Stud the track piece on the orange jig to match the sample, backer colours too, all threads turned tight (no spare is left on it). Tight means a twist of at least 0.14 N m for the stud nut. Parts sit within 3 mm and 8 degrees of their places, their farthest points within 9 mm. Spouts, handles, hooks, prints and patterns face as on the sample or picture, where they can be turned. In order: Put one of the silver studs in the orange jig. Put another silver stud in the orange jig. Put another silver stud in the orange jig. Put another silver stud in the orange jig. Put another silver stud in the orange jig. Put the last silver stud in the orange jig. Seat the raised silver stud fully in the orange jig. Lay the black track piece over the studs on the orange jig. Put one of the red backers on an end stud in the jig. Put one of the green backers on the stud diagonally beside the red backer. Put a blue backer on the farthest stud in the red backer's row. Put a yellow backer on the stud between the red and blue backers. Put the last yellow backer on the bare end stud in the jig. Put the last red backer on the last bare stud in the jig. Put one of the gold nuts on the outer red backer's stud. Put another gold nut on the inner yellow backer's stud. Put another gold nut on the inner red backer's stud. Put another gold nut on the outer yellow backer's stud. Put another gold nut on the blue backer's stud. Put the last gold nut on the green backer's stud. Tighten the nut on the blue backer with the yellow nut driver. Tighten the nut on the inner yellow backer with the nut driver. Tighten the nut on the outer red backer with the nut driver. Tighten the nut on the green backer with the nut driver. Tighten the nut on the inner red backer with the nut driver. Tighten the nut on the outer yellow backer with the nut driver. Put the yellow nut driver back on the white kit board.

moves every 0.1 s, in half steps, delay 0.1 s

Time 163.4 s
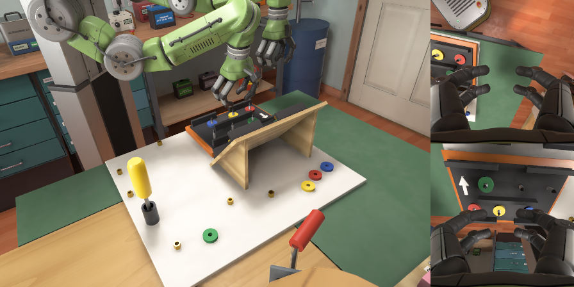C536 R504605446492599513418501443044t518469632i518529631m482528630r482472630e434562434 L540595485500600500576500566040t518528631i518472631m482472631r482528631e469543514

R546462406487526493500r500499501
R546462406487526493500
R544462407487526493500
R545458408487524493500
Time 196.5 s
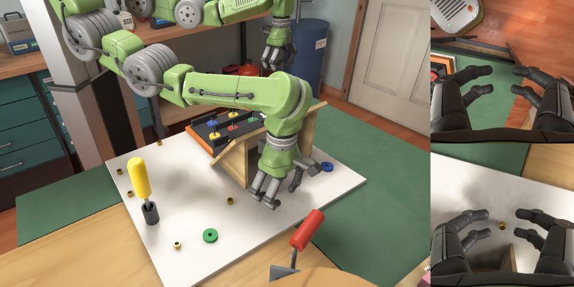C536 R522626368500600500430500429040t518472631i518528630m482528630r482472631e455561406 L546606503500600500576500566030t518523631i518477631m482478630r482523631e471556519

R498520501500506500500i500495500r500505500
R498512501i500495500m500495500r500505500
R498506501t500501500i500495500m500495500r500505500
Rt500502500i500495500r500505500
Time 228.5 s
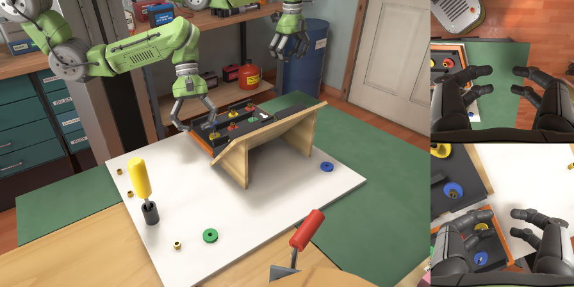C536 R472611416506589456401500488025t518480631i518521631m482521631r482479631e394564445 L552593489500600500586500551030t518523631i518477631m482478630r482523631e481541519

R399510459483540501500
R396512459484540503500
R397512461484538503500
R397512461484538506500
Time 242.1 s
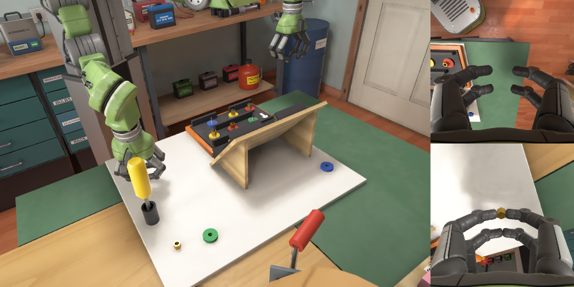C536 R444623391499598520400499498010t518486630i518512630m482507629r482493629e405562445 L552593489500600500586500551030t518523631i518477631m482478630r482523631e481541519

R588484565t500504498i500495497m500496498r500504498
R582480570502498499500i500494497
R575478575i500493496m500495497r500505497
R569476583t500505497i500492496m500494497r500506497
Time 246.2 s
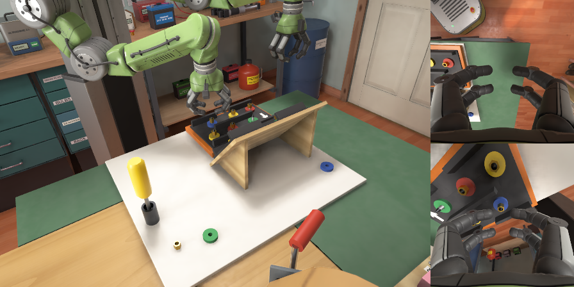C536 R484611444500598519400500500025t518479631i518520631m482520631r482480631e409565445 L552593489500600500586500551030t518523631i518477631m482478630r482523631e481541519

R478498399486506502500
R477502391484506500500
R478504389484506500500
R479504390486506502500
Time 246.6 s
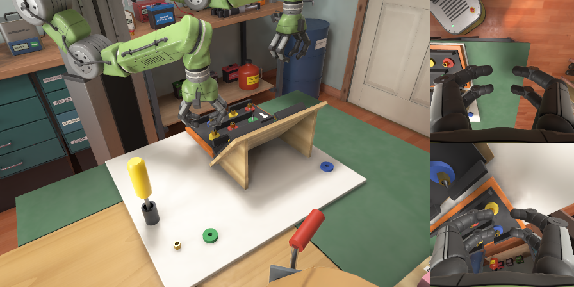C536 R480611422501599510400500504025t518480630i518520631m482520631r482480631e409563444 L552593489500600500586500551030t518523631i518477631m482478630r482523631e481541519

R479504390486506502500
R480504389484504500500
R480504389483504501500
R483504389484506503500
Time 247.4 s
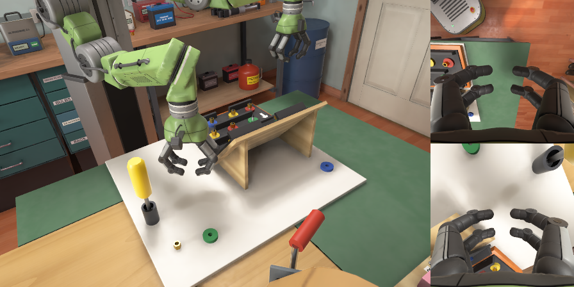C536 R473613375498600491401500512025t518480630i518520631m482520631r482480631e417562434 L552593489500600500586500551030t518523631i518477631m482478630r482523631e481541519

R506514388484506500500
R502514389483506501500
R489514392481506503500
R472514398481506503500
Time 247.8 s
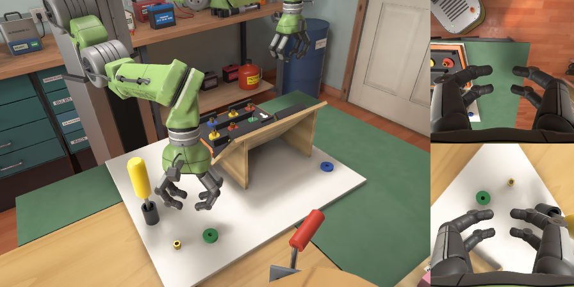C536 R474616352497598481401500517025t518480630i518520631m482520631r482480631e425561423 L552593489500600500586500551030t518523631i518477631m482478630r482523631e481541520

R461520415483506501500
R458528436486506502500
R469530463488504502500
R486526486
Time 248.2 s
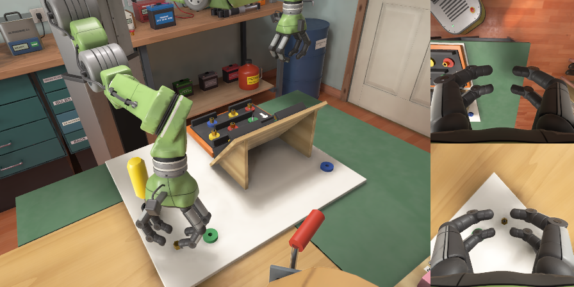C536 R466621335493596472402500521025t518480630i518520631m482520631r482480631e426561416 L552593489500600500586500551030t518523631i518477631m482478630r482523631e481541520

R496518498
hold
hold
hold
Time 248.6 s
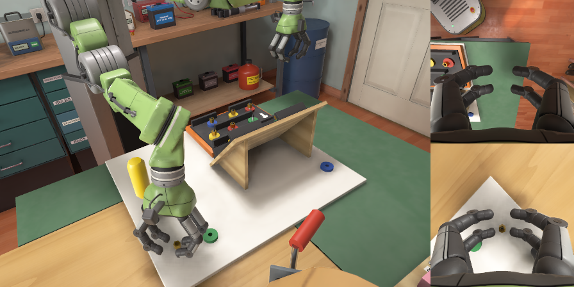C536 R465625334493595470402500521025t518480630i518520631m482520631r482480631e425562416 L552593489500600500586500551030t518523631i518477631m482478630r482523631e481541520

hold
hold
R500498503
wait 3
R500510503t500506500i500495500m500495500r500505500
R498520501
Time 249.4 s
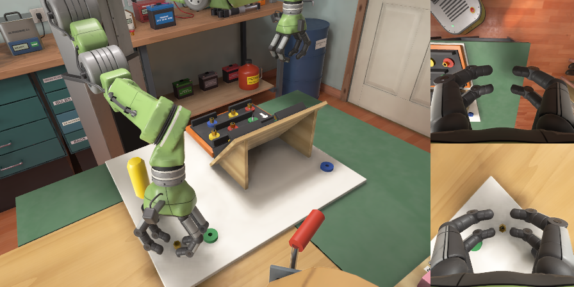C536 R466625334493595470402500521024t518480630i518520631m482520631r482480631e425562416 L552593489500600500586500551030t518523631i518477631m482478630r482523631e481541520

R498520501i500494500m500495500r500505500
R500512500t500503500i500494500m500495500r500505500
R500506503i500494500m500495500r500505500
Rt500502500i500494500m500495500r500505500
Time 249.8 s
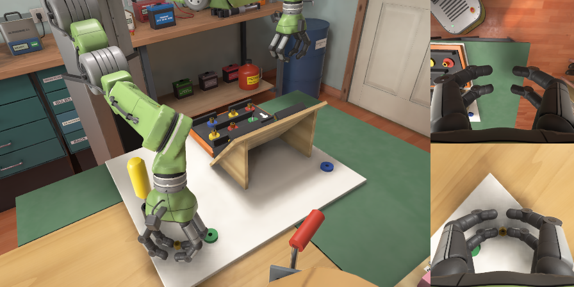C536 R466628334493595470402500521011t518486630i518513631m482514631r482486631e425563416 L552593489500600500586500551030t518523631i518477631m482478630r482523631e481541520

Rt500503500i500494500m500499500r500501500
R498502501t500504500i500494499m500500499
R498502501t500504500i500495499r500500499
R498500501t500504500
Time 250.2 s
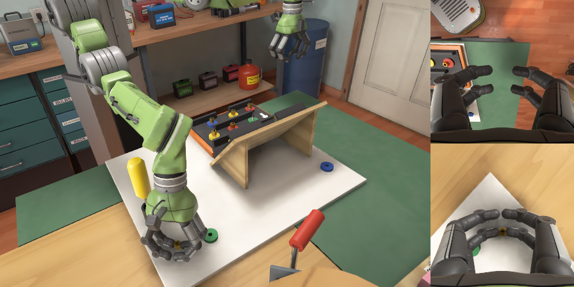C536 R466629334493595470402500521001t518490631i518506631m482513631r482487631e425563416 L552593489500600500586500551030t518523631i518477631m482478630r482523631e481541520

R498496501t500504500
R498490501t500504500i500499500
R498482501t500500499i500498499m500498499r500502499
R498478501t500500498i500496497m500497498r500504498
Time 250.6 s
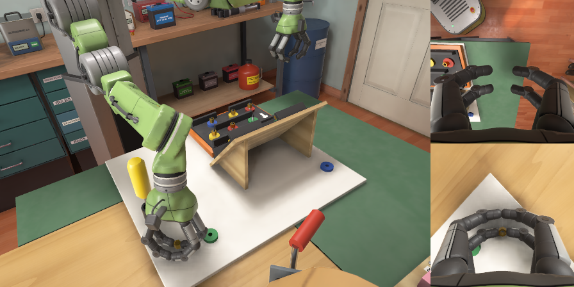C536 R466628334493595470402500521000t518493631i518506631m482514630r482486631e425563416 L552593489500600500586500551030t518523631i518477631m482478630r482523631e481541520

R498484501m500497499
Rt500502499i500496498m500496499r500504499
hold
hold
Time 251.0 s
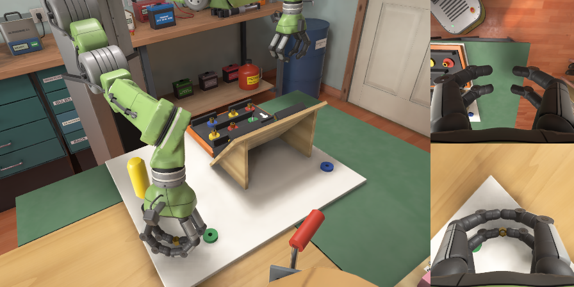C536 R466625334493595470402500521000t518492630i518504630m482513630r482487630e425562416 L552593489500600500586500551030t518523631i518477631m482478630r482523631e481541520

Rt500502499
R500494503
R502482506
R508468516
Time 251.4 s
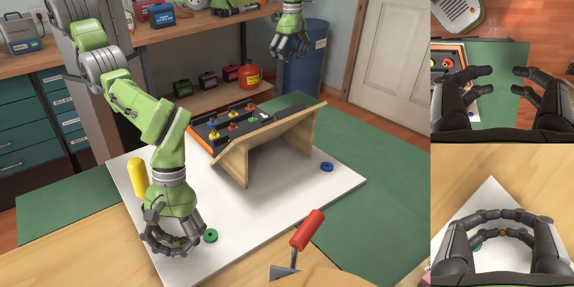C536 R466625334493595470402500521000t518492631i518504630m482513631r482487631e425562416 L552593489500600500586500551030t518523631i518477631m482478630r482523631e481541520

R524456538500498500500
R536454562500494500500
R538452580500494500500
R531456594500494500500
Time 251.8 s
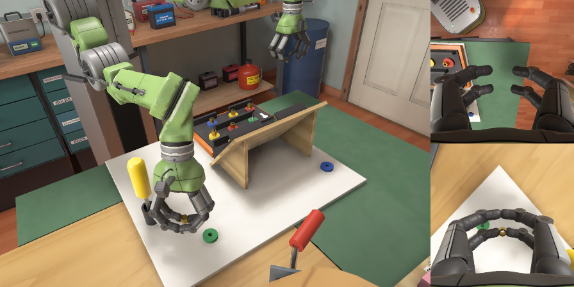C536 R471616343494595469402500519000t518492631i518504630m482513631r482487631e425562420 L552593489500600500586500551030t518523631i518477631m482478630r482523631e481541520

R521458600500494500500
R512460602501494502500
R509462604501494502500
R510466606503494500500t500501499
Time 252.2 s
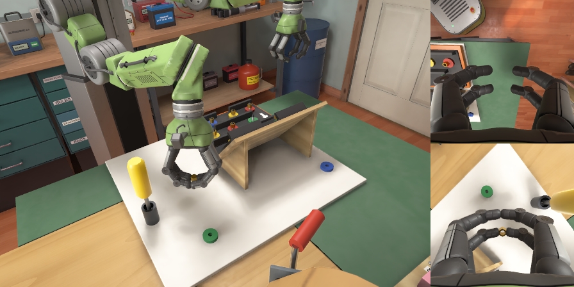C536 R476607364496595469401500514000t518492631i518504630m482513631r482487631e421563431 L552593489500600500586500551030t518523631i518477631m482478630r482523631e481541519

R514472605503494500500
R523476603
R533480602501496502500i500498499
R540486602501494502500
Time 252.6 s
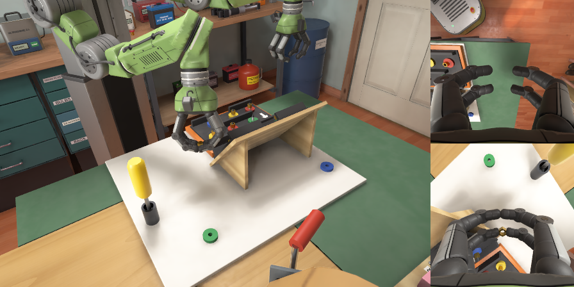C536 R480601386497595469401500511000t518491630i518504630m482513631r482487631e416562439 L552593489500600500586500551030t518523631i518477631m482478630r482523631e481541519

R548494598502494499500
R554502596502494499500
R558508592501494502500
R561512589503494500500
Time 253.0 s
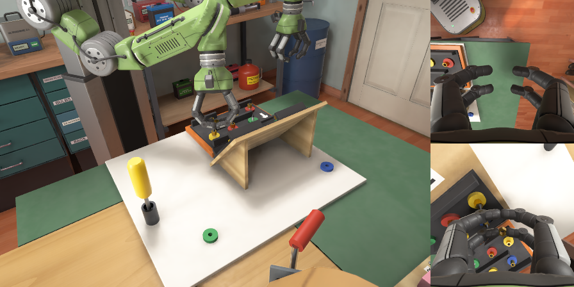C536 R491601406498595468400500506000t518491630i518504630m482513631r482487631e418561442 L552593489500600500586500551030t518523631i518477631m482478630r482523631e481541519

R566518588502494499500
R566520586502494499500
R568522584502494499500
R564524580
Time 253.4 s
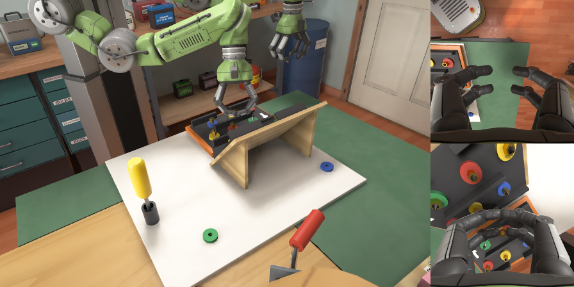C536 R505605424499595469400499502000t518491630i518504630m482513631r482487631e428560444 L552593489500600500586500551030t518523631i518477631m482478630r482523631e481541519

R556526570502496499500
R546528558502496499500
R527528535
R510526515
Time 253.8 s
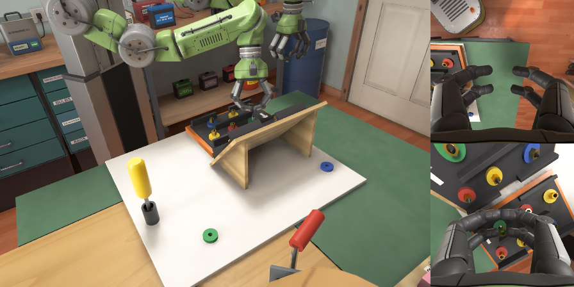C536 R516610438499595469400499500000t518491630i518504630m482513631r482487631e439559449 L552593490500600500586500551030t518523631i518477631m482478630r482523631e481541520

R501516504500498497500
hold
hold
hold
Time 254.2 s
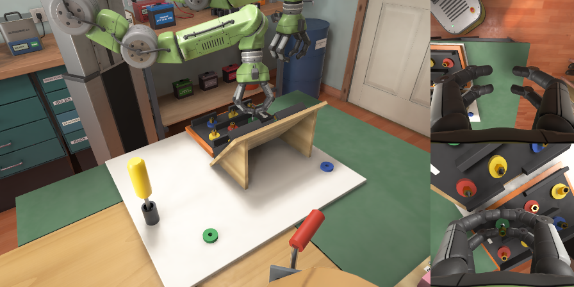C536 R517613439500595469400500499000t518491630i518504630m482513631r482487631e440560450 L552593489500600500586500551030t518523631i518477631m482478630r482523631e481541520

R499500498
hold
Rt500501499
hold
R497502500
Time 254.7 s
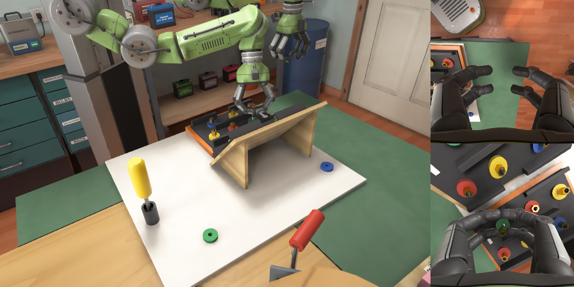C536 R517614439500595469400500499000t518491630i518504630m482513631r482487631e440560449 L552593489500600500586500551030t518523631i518477631m482478630r482523631e481541520

R497508500
R497512500
R499514498
R499512498
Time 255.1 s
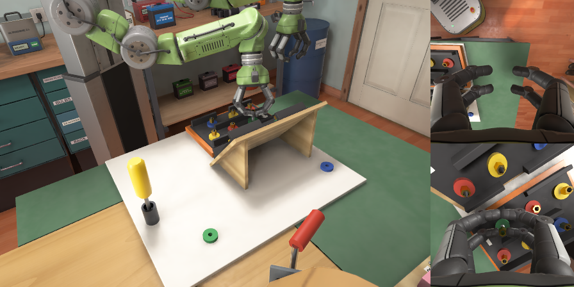C536 R517616439500595469400500499000t518491630i518504630m482513631r482487631e440561449 L552593489500600500586500551030t518523631i518477631m482478630r482523631e481541520

R497512500
R497512500
R498512501
R498508501
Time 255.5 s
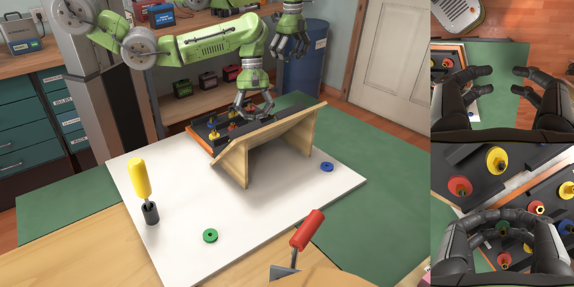C536 R517618439500595469400500499000t518491630i518504630m482513631r482487631e440562449 L552593489500600500586500551030t518523631i518477631m482478630r482523631e481541520

hold
hold
hold
hold
hold
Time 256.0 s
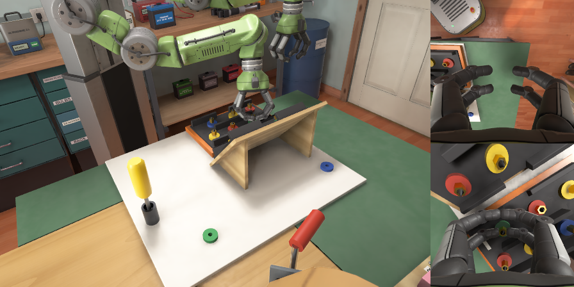C536 R517619439500595469400500499000t518491630i518504630m482513631r482488631e440562449 L552593489500600500586500551030t518523631i518477631m482478630r482523631e481541519

R496500498
hold
hold
R499496498
Rt500498500i500502500m500499499r500500499
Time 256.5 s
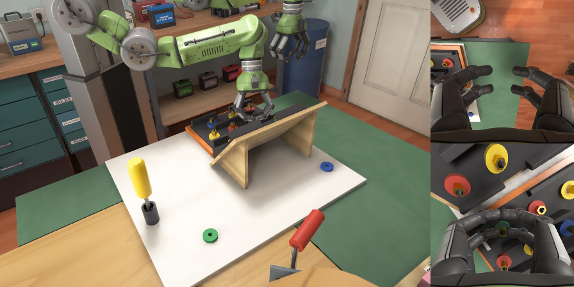C536 R517619439500595469400500499000t518491630i518504630m482513631r482488631e440562449 L552593490500600500586500551030t518523631i518477631m482478630r482523631e481541520

R497496500t500489501i500514501m500508500r500492500
R498496501t500481501i500523501m500515500r500485500
R498496501t500481501i500523500m500515500r500484500
R497494500m500511500
R497482500t500496500
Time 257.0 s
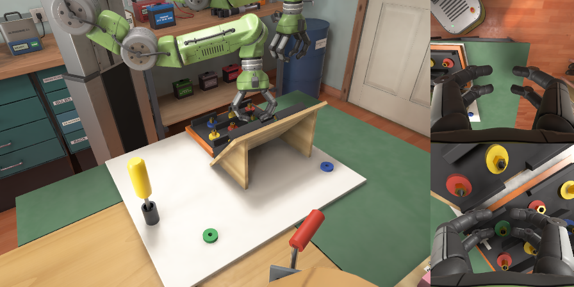C536 R517619439500595469400500499033t518474632i518523631m482525631r482476631e440562449 L552593489500600500586500551030t518523631i518477631m482478630r482523631e481541520

R496466498t500499500
R488452489503500500500
R477446472t500500499
R458452449506500501500
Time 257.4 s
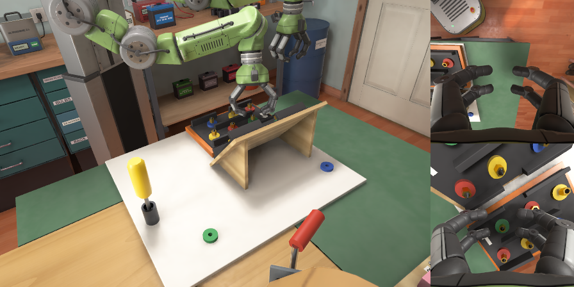C536 R516613438501595469400500499045t518469632i518530631m482530631r482470631e439561449 L552593490500600500586500551030t518523631i518477631m482478630r482523631e481541520

R441460426508498501500
R431466414508498501500
R430470413508498501500
R431470411510500502500
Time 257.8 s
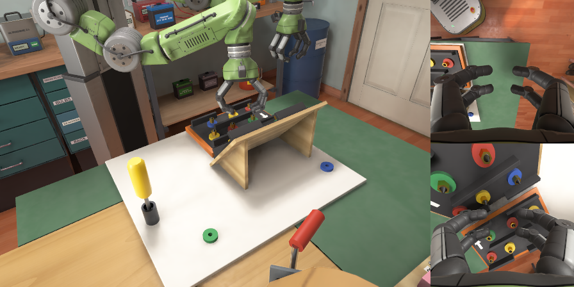C536 R506604425501597475400501498045t518470631i518530631m482530631r482470631e429560444 L552593489500600500586500551030t518523631i518477631m482478630r482523631e481541520

R431470411510500502500
R433470410510500502500
R433470410510498502500
R433470410510498502500
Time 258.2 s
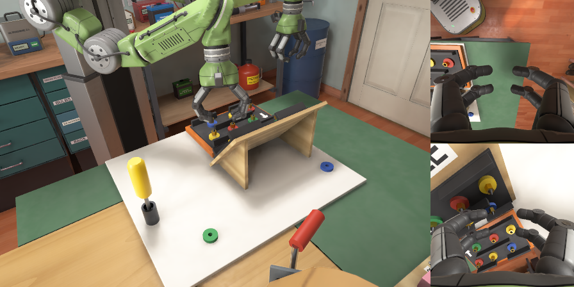C536 R492598406501598482400501497045t518470631i518530631m482530631r482470631e421559440 L552593489500600500586500551030t518523631i518477631m482478630r482523631e481541519

R433472410508498501500
R431474411508500501500
R430472413508500501500
R427472415507498502500
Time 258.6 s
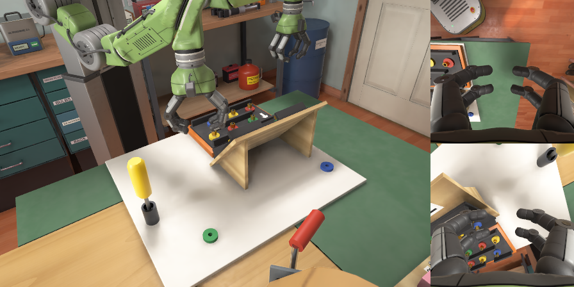C536 R478592388501599490400501496045t518470631i518530631m482530631r482470631e417555436 L552593489500600500586500551030t518523631i518477631m482478630r482523631e481541520

R425470416507498502500
R425470419507498502500
R428470422507498502500
R433476428507498502500
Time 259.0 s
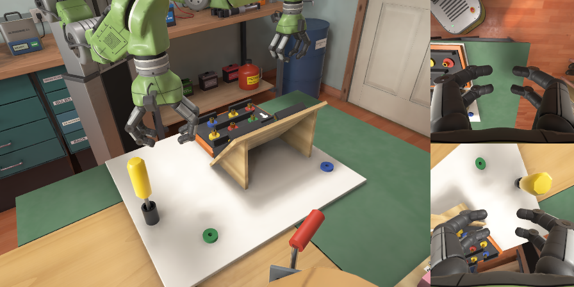C536 R463586370501600496400501495045t518470631i518530631m482530631r482470631e417548430 L552593489500600500586500551030t518523631i518477631m482478630r482523631e481541519

R445488439
R464504463501500502500
R482514484
R495512497
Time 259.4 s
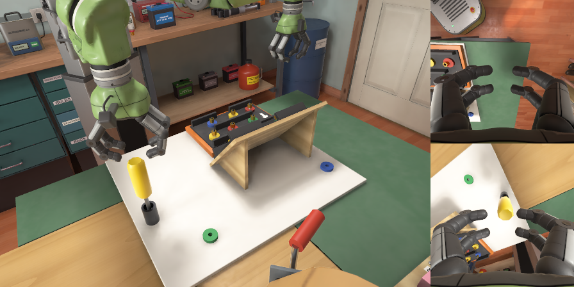C536 R451583358500600500400500494045t518470631i518530631m482530631r482470631e417544423 L552593489500600500586500551030t518523631i518477631m482478630r482523631e481541519

R498506501
R498500501500500500500
hold
R498500501
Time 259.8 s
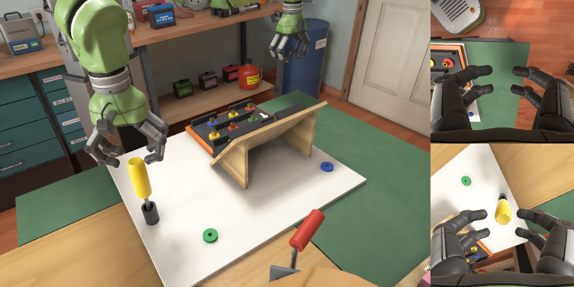C536 R451585357500600500400500494045t518470631i518530631m482530631r482470631e417545423 L552593489500600500586500551030t518523631i518477631m482478630r482523631e481541519

hold
Rt500504500i500497500m500497500r500503500
R498508501t500509500i500492500m500491500r500508500
R498522501t500512500i500488500m500488500r500512500
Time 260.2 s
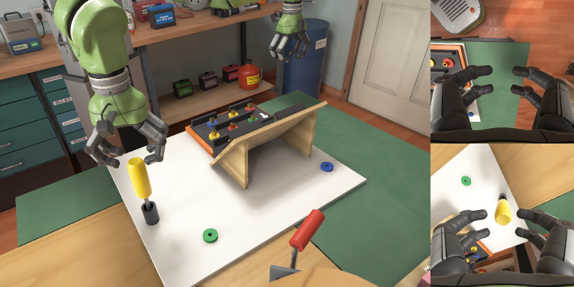C536 R451586357500600500400500494044t518470631i518530631m482530631r482470631e417545422 L552593489500600500586500551030t518523631i518477631m482478630r482523631e481541519

R497540503t500510500i500488500m500488500r500512500
R497554503t500507500i500488500m500488500r500512500
R497558503t500505500i500495500m500495500r500505500
R497552503t500505500m500495500r500505500
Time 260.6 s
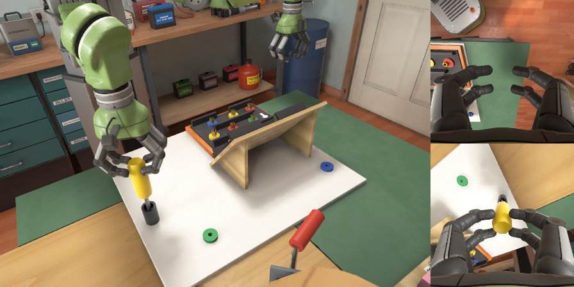C536 R451593357500600500400500494018t518483631i518517631m482517631r482483631e416549423 L552593489500600500586500551030t518523631i518477631m482478630r482523631e481541519

R495542504500498500500t500497498i500495497m500495497r500505497
R497530503t500499496i500489494m500489493r500510494
Rt500503495i500485491m500485490r500514491
R497510503i500486493m500488494
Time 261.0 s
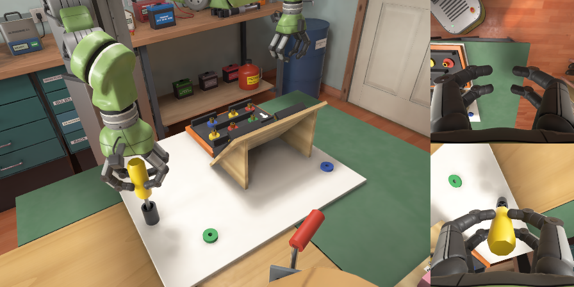C536 R450602357500600500400500493017t518482629i518515630m482513630r482484631e416554424 L552593489500600500586500551030t518523631i518477631m482478630r482523631e481541519

R498506501m500490495
R498506501500500500500m500491496
hold
hold
hold
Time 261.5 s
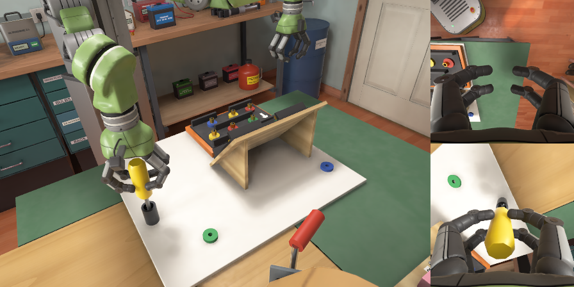C536 R450602357500600500400500493018t519481629i518516630m482512629r482485630e416554424 L552593489500600500586500551030t518523631i518477631m482478630r482523631e481541519

R498500501
R498486501
R498470501
R498450501
R498440504
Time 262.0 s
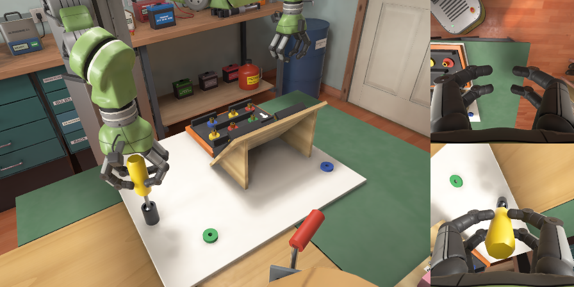C536 R450599357500600500400500493018t519481629i518516631m482512629r482485630e416553424 L552593489500600500586500551030t518523631i518477631m482478630r482523631e481541519

R502440509500496500500
R513448518500488500500
R532464536500474500500i500485491
R552484556500460500500
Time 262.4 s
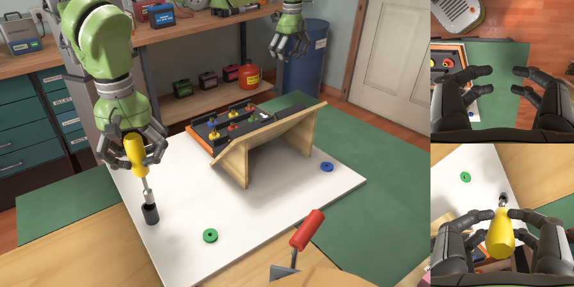C536 R452587359500600500401500487018t519481629i518516631m482512629r482485630e416547424 L552593489500600500586500551030t518523631i518477631m482478630r482523631e481541519

R570500569500452500500
R580506574500450500500
R580508577502450499500
R576508582502450499500
